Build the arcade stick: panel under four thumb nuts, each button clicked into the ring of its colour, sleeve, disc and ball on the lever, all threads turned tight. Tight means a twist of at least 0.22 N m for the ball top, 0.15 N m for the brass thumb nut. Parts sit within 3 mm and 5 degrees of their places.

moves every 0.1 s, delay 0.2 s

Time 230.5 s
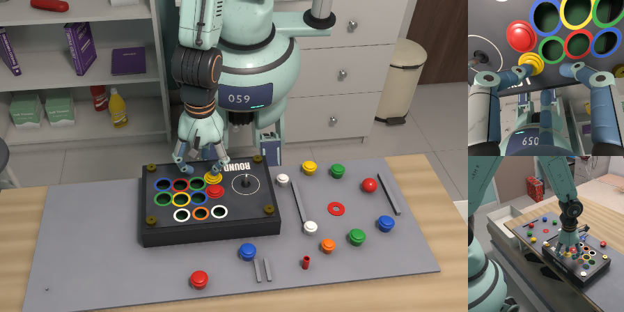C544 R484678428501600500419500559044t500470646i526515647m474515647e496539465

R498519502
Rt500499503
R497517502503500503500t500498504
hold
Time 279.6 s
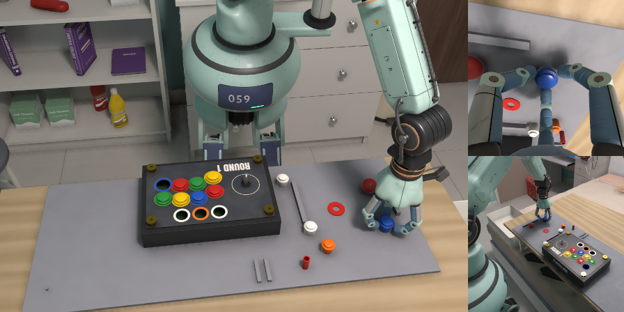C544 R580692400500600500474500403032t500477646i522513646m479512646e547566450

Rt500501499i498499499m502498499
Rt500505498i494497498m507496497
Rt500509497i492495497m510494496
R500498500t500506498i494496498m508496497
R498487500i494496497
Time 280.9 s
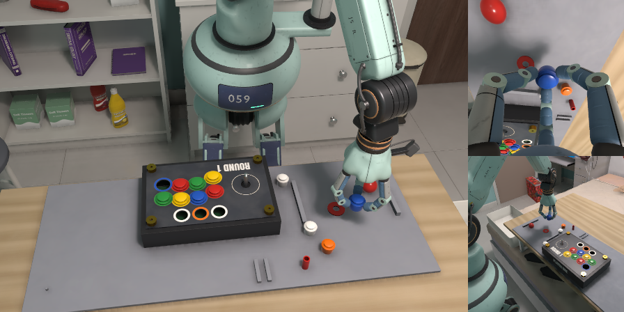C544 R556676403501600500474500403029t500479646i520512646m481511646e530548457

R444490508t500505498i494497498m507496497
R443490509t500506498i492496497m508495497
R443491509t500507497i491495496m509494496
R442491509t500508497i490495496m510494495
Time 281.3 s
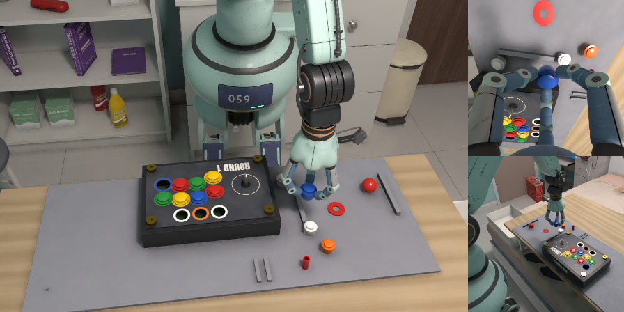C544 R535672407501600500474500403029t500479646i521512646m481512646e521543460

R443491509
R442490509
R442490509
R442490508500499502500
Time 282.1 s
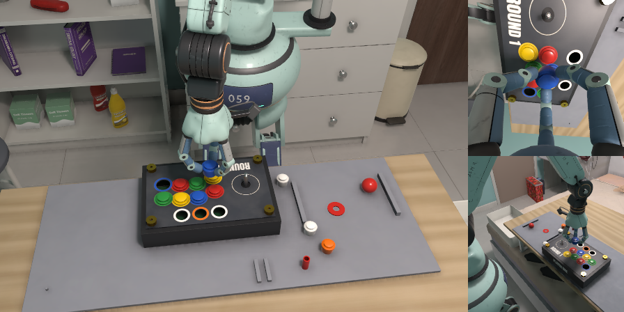C544 R483664415501600499475500403029t500479646i521512646m481511646e497535470

R463524505
R479530503
R493525500
R499515500t500506498i492496497m508495497
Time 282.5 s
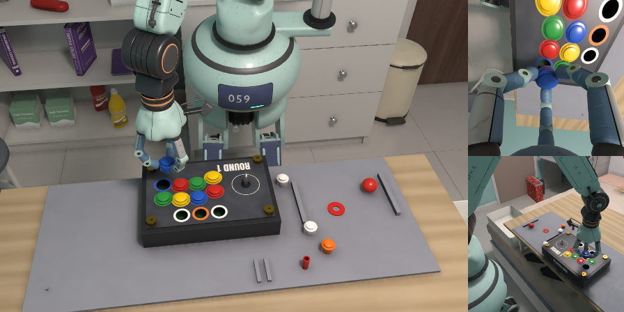C544 R464669418501600500475501403029t500479646i521512646m481511646e488540465

Rt500505498i493497497m506496497
hold
hold
R501506501m507496497
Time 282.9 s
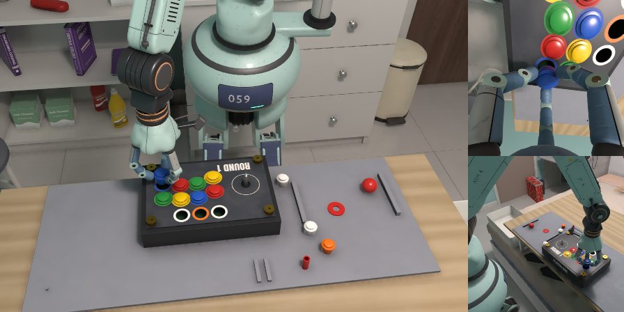C544 R463675418500600500475500403029t500479646i521512646m481511646e487542463

R501511501
R500514501
R500513500
R500508500
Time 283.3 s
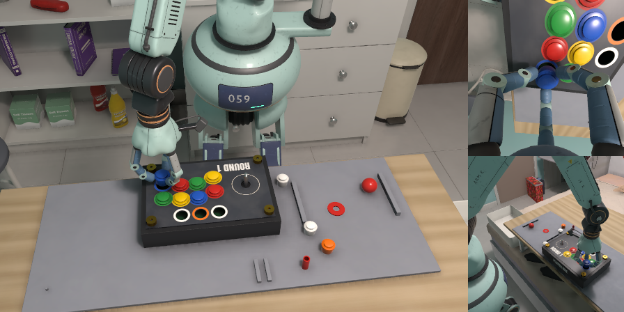C544 R463678418500600500475500403029t500479646i520512646m480511646e486544461

hold
hold
hold
Rt500502499i497498499m504498499
Rt500501500i499500500m501500500
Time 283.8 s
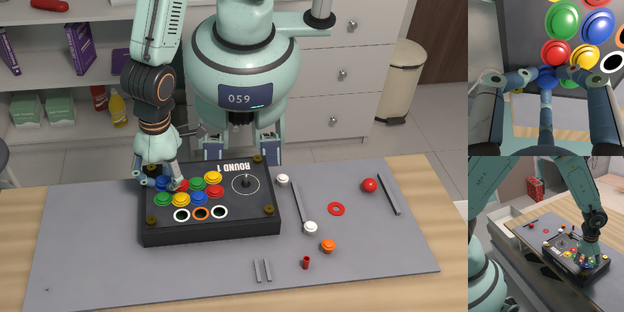C544 R463680418500600500475500403029t500479646i520512646m480511646e486545460

Rt500498500i502501500m498501500
Rt500496500i504502500m496502500
Rt500492500i505503500m495503500
hold
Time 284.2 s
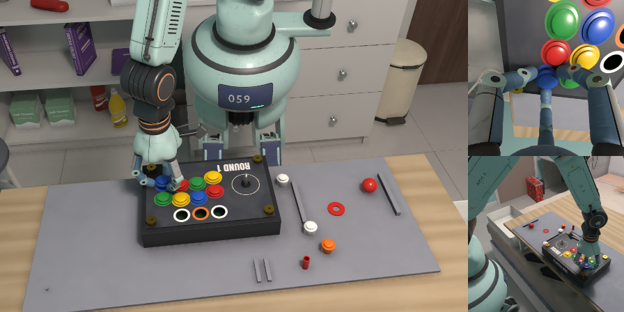C544 R463680418500600500475500403033t500477646i522513646m478513646e486545460

Ri502501500
hold
R500496498499500500500
R498488493496500501500
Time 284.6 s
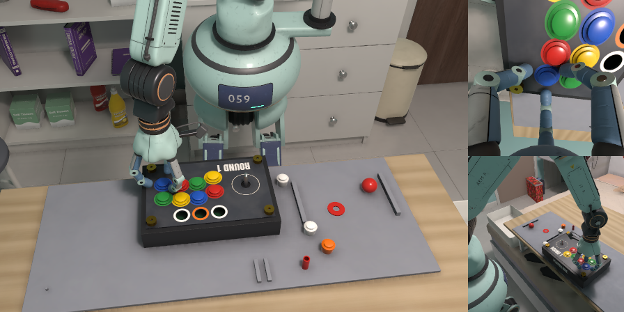C544 R463680418500600500475500403044t500470646i526515646m474515647e486545460

R496488487495500501500
R495495482495500501500
R496505484496500501500
R498512492
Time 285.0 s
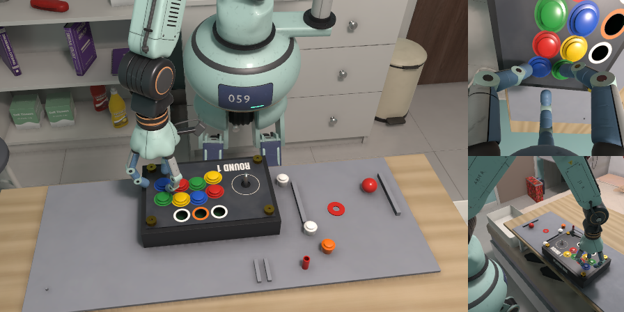C544 R462677413499600494475494403044t500470646i526515646m474515647e486544461

R499515498
R499517499t500500501i500500501
R499518498
Rt500497504
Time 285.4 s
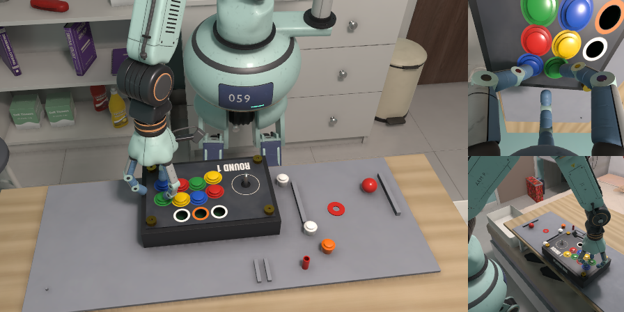C544 R462679412499600494475494403042t500472644i526515646m474515647e486546459

hold
Rt500496505
R499517496
R499511496t500499503i498498500m502498500
R499499496t500496502i499499500m501499500
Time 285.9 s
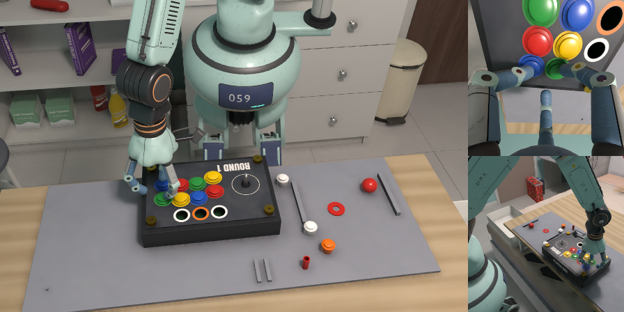C544 R462679412499600495475495403042t500473644i526515646m474515647e485546459

R505492495497501501500t500506498i487493495m513493495
R517488496498505501500t500520491i474485486m526485486
R533489495499508500500t500528486i467481478m533481478
R547495492500510499500t500495503i509505504m491505504
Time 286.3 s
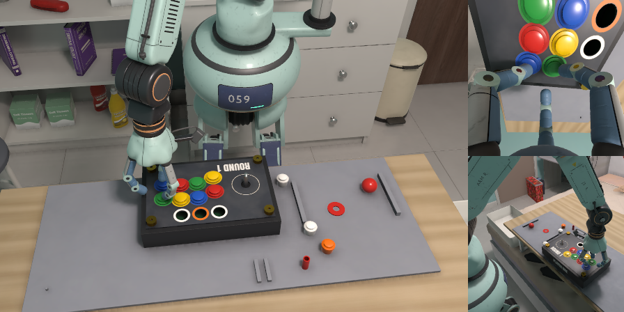C544 R463677410499600494473494404031t500474645i519511645m481511645e488543461

R555500490501511499500
R557500489501512499500
R558500489501513498500
R560501490501515498500
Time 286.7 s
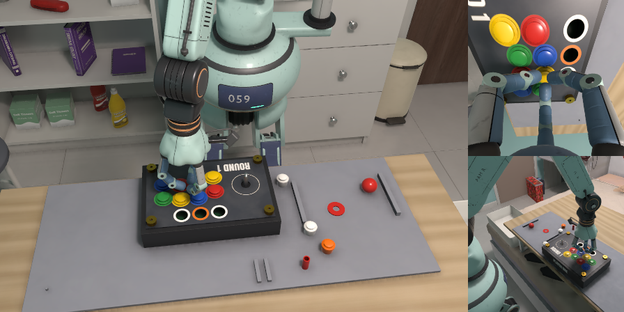C544 R483675407498600495459494409027t500477646i518510645m482510645e499542460

R559501490501515498500t500499500
R558501489501514498500
R558501489501514498500
R558501490501513499500
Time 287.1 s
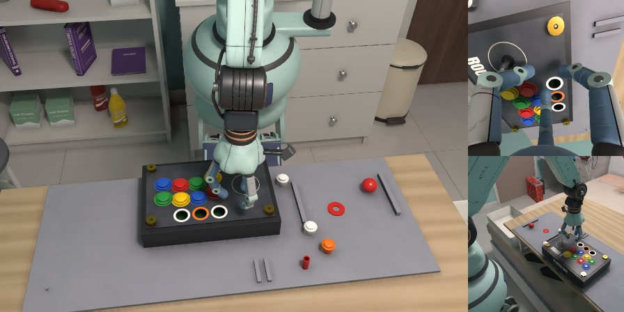C544 R509675402499600497440497420037t500473646i523513646m477513646e511544457

R557506490501512499500
R550516491501511499500
R536523493501510498500
R519525496501507499500
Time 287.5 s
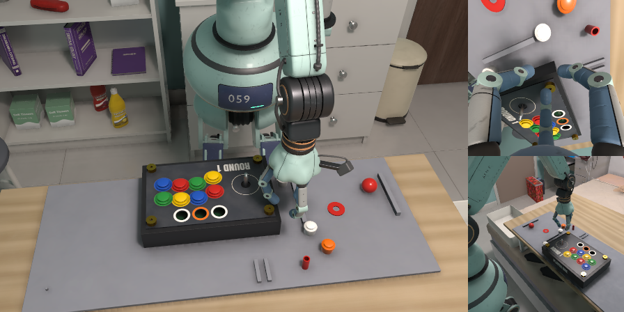C544 R534677398499600499426498433038t500473647i523513646m477513646e522550453

R506520499500504499500
hold
hold
hold
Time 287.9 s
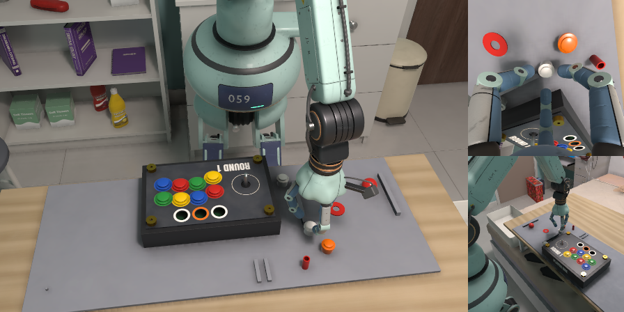C544 R541685397499600500420500440038t500473647i523513646m477513646e526555449

R499511499
R498520499
R498516499
hold
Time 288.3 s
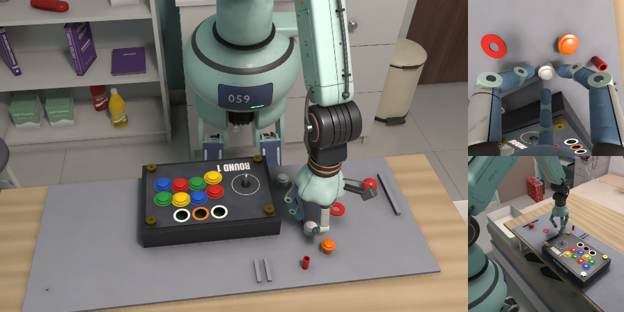C544 R541689397500600500420500440038t500473647i523513646m477513646e526558447

R500500501
hold
Rt500505500i496498500m504498500
hold
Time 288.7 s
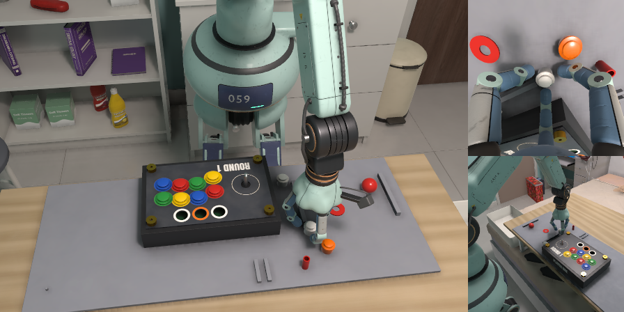C544 R541691396500600500420500440038t500473647i523513646m477513646e526559447

Rt500505500
Rt500505500i496498500m504498500
Rt500505500i496498500m504498500
Rt500505500i496498500
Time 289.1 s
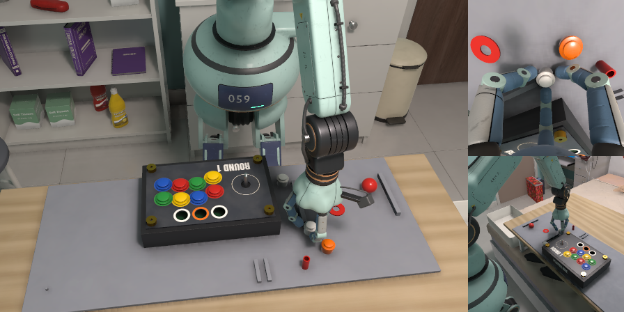C544 R541691396500600500420500440029t500478647i520512646m480511646e526559447

Rt500501500i500499500m501499500
Rt500504498i496497498m505497498
Rt500507496i491495495m509495495
Rt500509495i489494494m511493494
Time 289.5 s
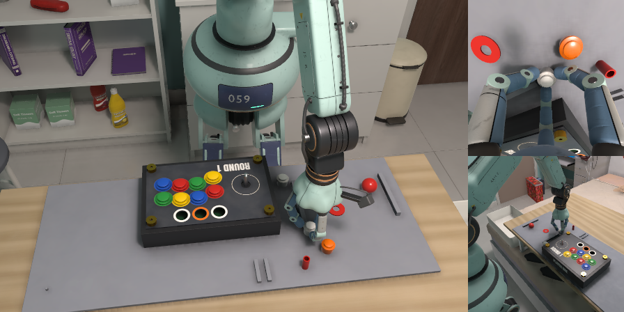C544 R541691396500600500420500440025t500481647i518510647m482511647e526559447

R500498500
R500486500t500507497
R498473500i490495496
R490460500m511495495
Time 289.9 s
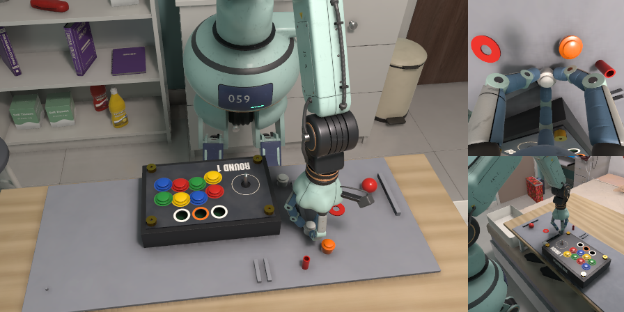C544 R541689396500600500420500440023t500482646i517510646m482510646e526558448

R478456502
R460467503
R447483503
R441494503
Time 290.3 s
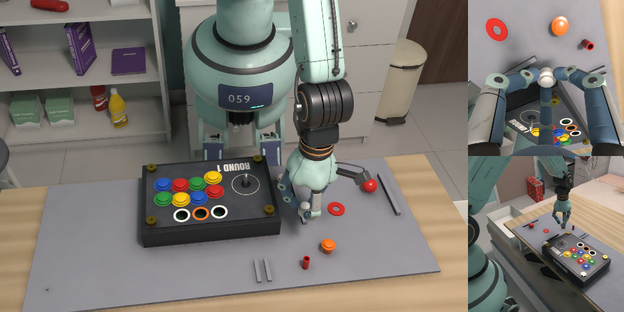C544 R531673397500600499420500440023t500482646i517510646m483510646e519547456

R439497503
R441499504500501501500
R445501504
R461507503
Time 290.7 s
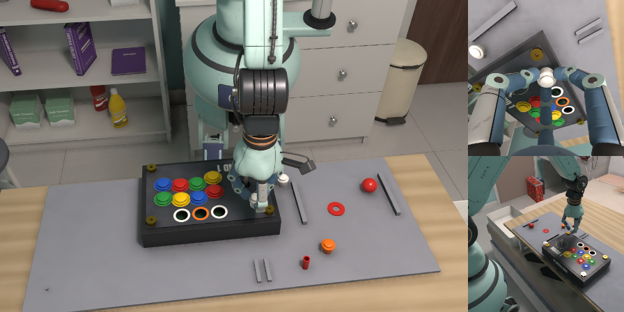C544 R505671399501600499420500440023t500482646i517510646m483510646e507544457

R477512501
R490510500
hold
hold
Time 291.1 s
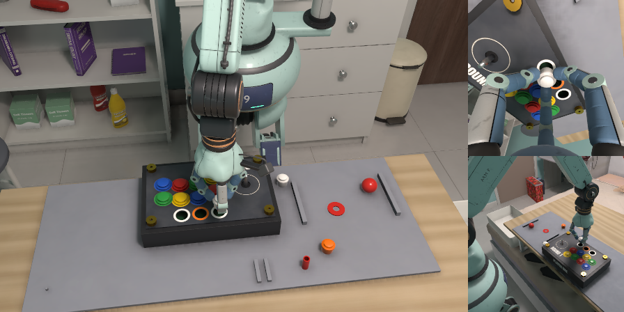C544 R494674399500600499420500440023t500482646i517510646m483510646e502546456

hold
R501505501
R501511501
R501514500
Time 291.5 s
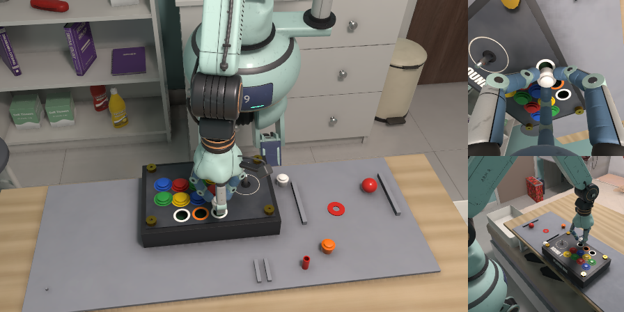C544 R494675399500600499420499440023t500482646i517510646m483510646e502546456

R500512500
R500508500
hold
hold
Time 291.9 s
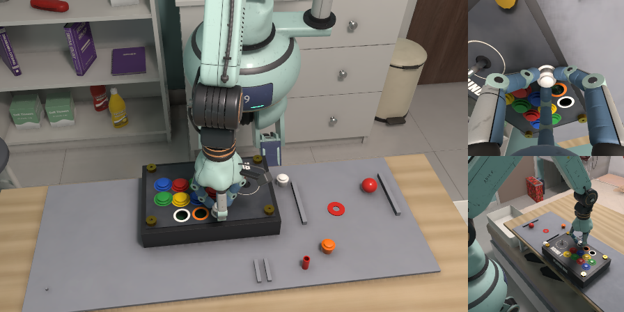C544 R494680400500600500420500440023t500482646i517510646m483510646e501549453

hold
Rt500504499i495497498m505497498
Rt500501500i499500500m501500500
Rt500498500i502501500m498501500
Rt500496500i504502500m497502500
Rt500493500i505503500m495503500
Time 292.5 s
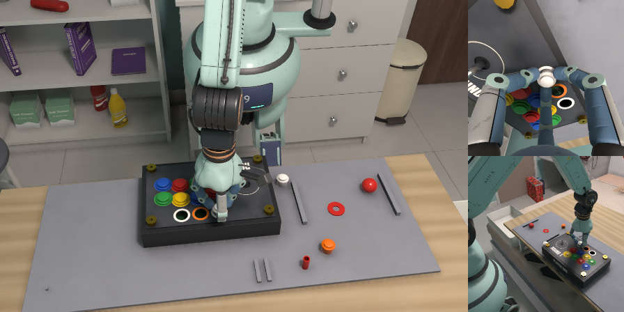C544 R494680400500600500420500440024t500481647i518510646m482511647e502549453

Rt500493500
Rt500496500
hold
R498496499
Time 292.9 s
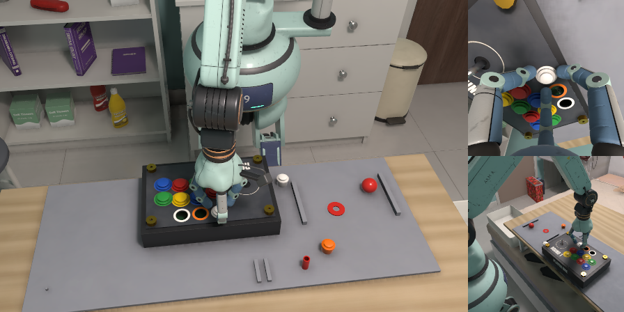C544 R494680400500600499420500440036t500474646i523513647m477513647e502549453

R493490496
R489490493
R486498490
R487506491
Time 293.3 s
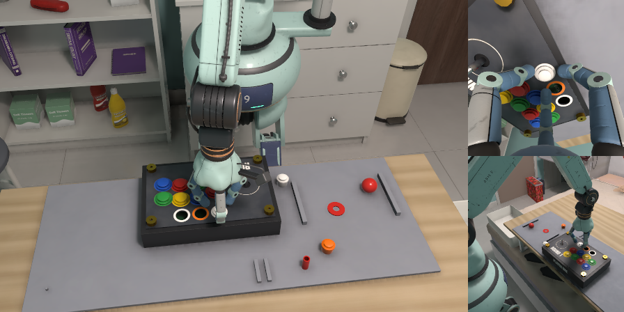C544 R492678399500600499420499440038t500474646i523514647m476514647e500548454

R493512496
R499514500
R499518500
R498518499500500501500t500498502
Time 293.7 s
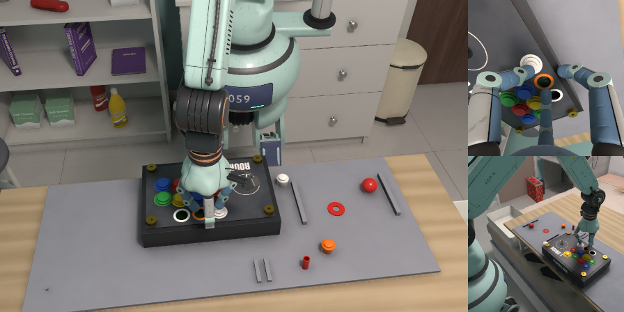C544 R488679396501600500420500440037t500474645i523514647m476514647e499551451

R498517498t500497504
Rt500496504
Rt500495505
Rt500495505
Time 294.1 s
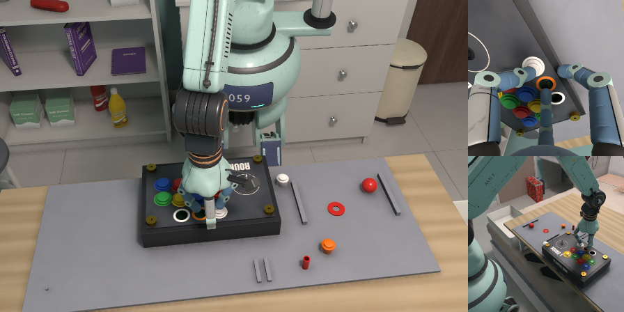C544 R489680396502600501420502440036t500476643i523514647m476514647e498551451

R497510499t500494506
R497499499t500494506
R504492498t500494505
R515489498
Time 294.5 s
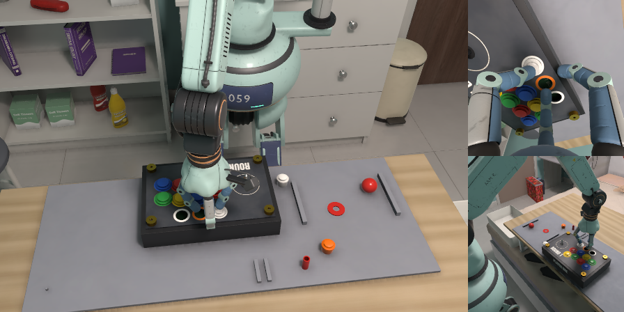C544 R488678396502600501420502440038t500473648i523514647m476514647e498551452

R529490496t500501499
R542495493499501501500t500503497
R550498490t500503497
R554500490500501500500t500502498
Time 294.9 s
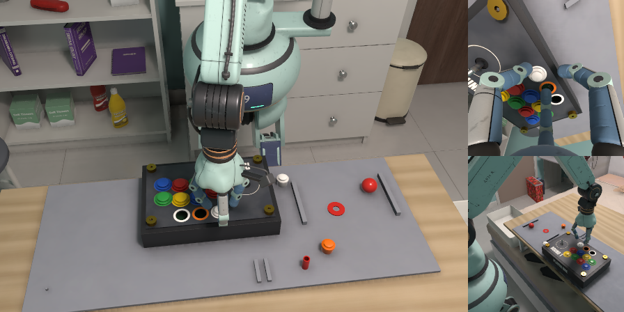C544 R497675395500600500420500440040t500470649i523514647m476514647e502549453

R554501491
R554501491
R553501492500501499500
R554501491
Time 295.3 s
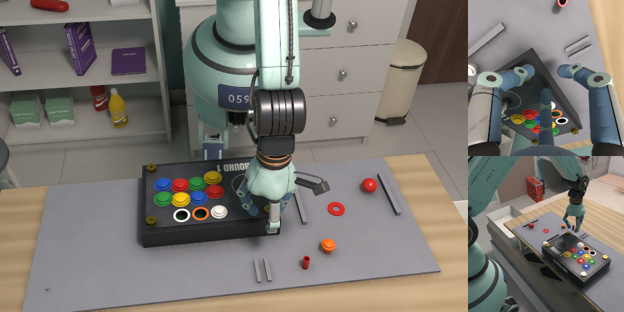C544 R523675390499600500419499442038t500473647i523514647m476514647e516551451

R551507492
R544517493500501500500
R531523495
R515524497
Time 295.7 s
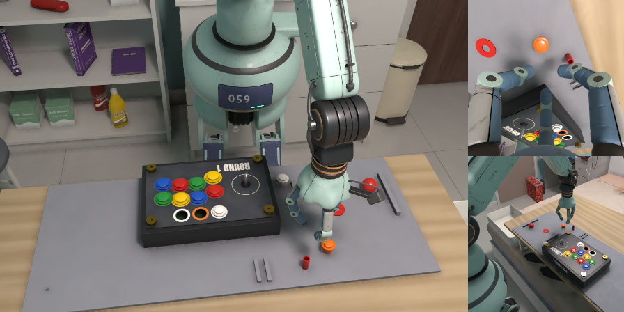C544 R544678386499600500418500443038t500473647i523514647m476514647e526558448

R504517499
R500508500
hold
hold
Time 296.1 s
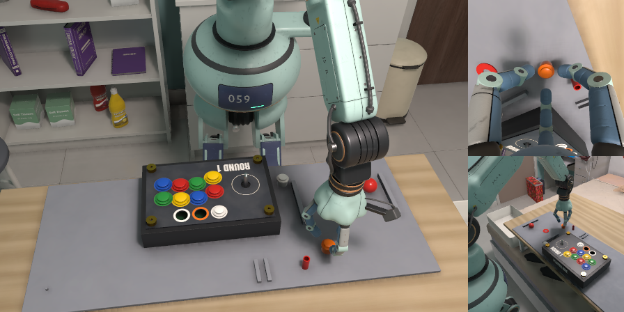C544 R548686385499600500418500443038t500473647i523514647m476514647e529563445

R500500500
R500503500
R500509500
R500513500
R499514500
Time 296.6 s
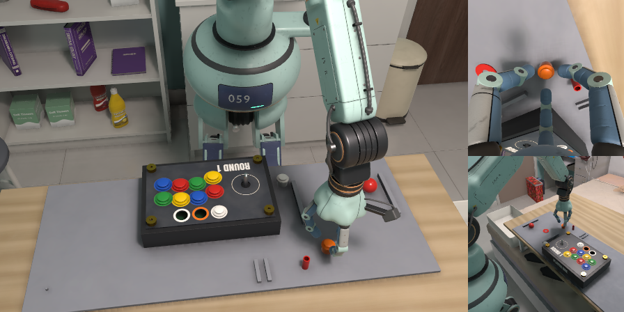C544 R548687385500600500418500443038t500473647i523514647m476514647e529564444

R499509500
R500504500
hold
hold
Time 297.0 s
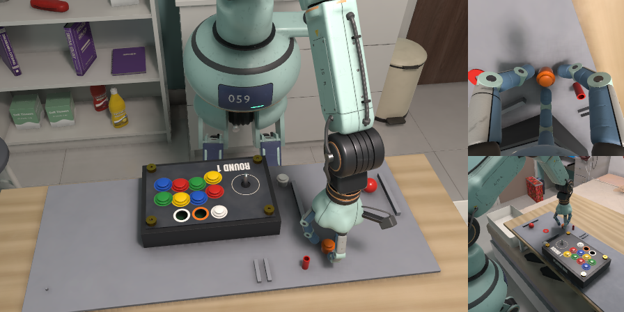C544 R548691385500600500418500443038t500473647i523514647m476514647e530566443

hold
Rt500505500i496497500m504497500
hold
Rt500505500i496497500m504497500
Rt500505500i495498500m505498500
Rt500505500i495498500m505498500
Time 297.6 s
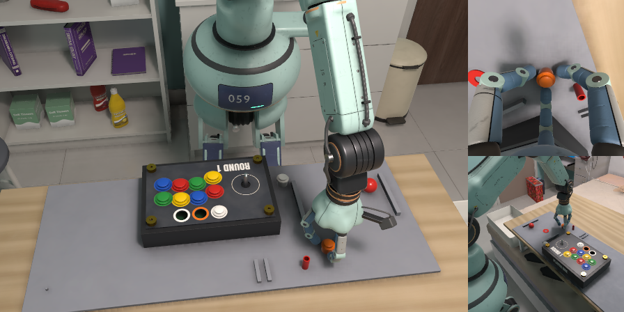C544 R548691385500600500418500443030t500477647i520511647m479512647e530566443

Rt500505500i495498500m505498500
Rt500502499i497498499m503498499
Rt500505497i493496496m507496496
Rt500508496i489493494m511493494
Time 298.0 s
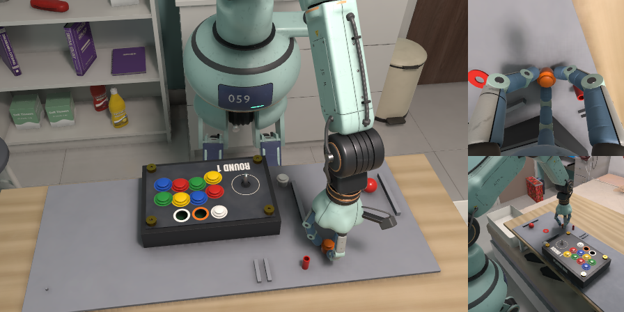C544 R548691385500600500418500443024t500481647i518510648m482511648e530566443

Rt500509496i489493494m512493494
R500493500
R499479501500498500500i489494495
R490467502500496500500m511494495
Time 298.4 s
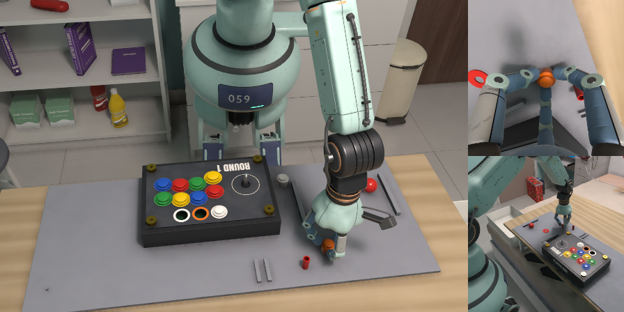C544 R548690385500600500418500443023t500481646i517509646m483510647e530566443

R474462505500495500500
R458468508500495500500
R447482511500494500500
R442492512501494500500
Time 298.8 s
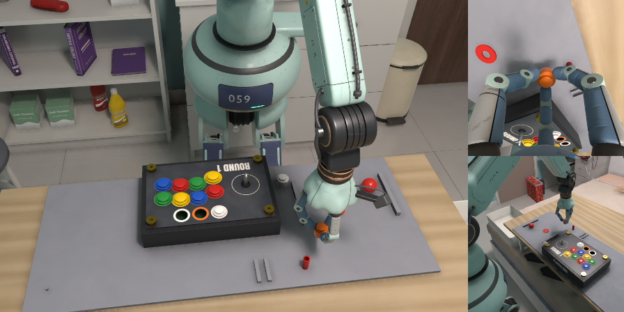C544 R538676387500600499422500438023t500481646i517509646m483510647e523554449

R440494512501494500500
R440494512500494501500
R440494512500494501500
R440495513501494501500
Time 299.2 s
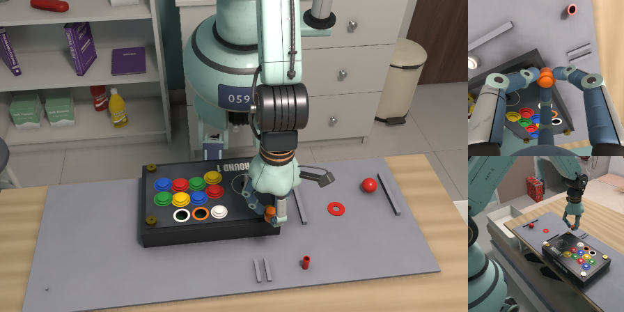C544 R513673393500600499428500431023t500481646i517509646m483510647e511548453

R442496512501494501500
R453501509500496501500
R469509506500497500500
R483511504
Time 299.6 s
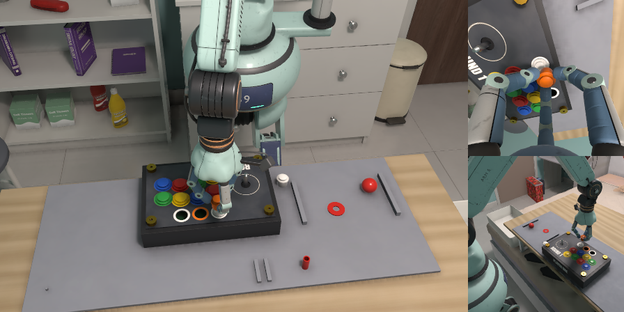C544 R489671398500600500434500425023t500481646i517509646m483510647e500545456

R493507501
R499501500500500501500
hold
hold
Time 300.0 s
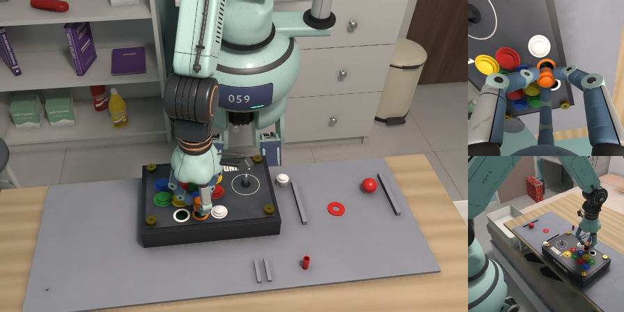C544 R484675399500600500435500424023t500481646i517509646m483510647e497547455

R501506499
R501512499
R500514499
R500512500
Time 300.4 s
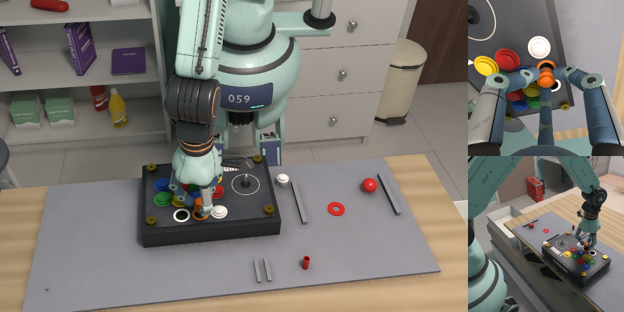C544 R485677399500600500435500424023t500481646i517509646m483510647e497548454

R500508500
hold
R500500500
hold
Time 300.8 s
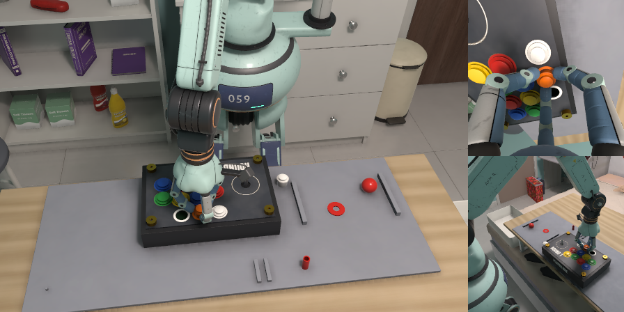C544 R485680398500600500435500424023t500481646i517509646m483510647e497551452

Rt500506497i492496496m509496496
Rt500502499i497499499m503499499
Rt500499500i501500500m499500500
Rt500497500i503501500m497501500
Rt500495500i504502500m496502500
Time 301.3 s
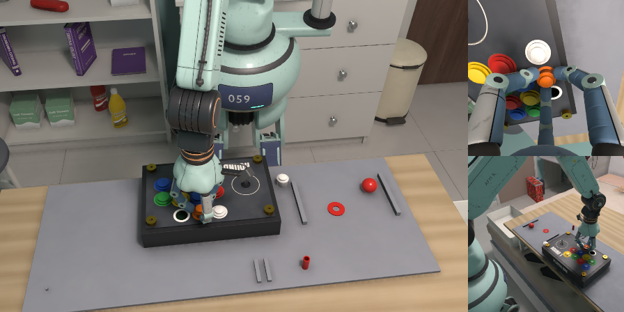C544 R485680398500600500435500424024t500480646i518510647m482510647e497550452

Rt500493500i506504500m494504500
Ri504503500m496503500
Rt500497500m498502500
R500499499
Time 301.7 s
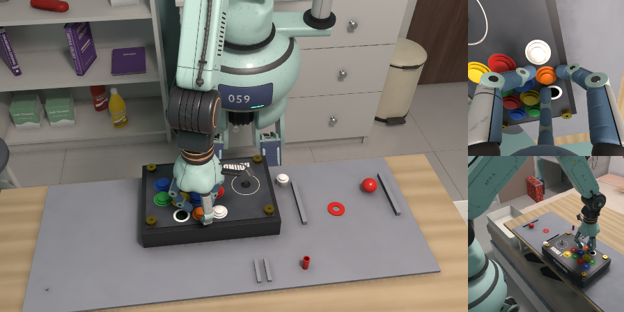C544 R485680398500600500435500424035t500475646i522512647m477513647e497550452

R497493496
R493489492
R489493489
R488502488
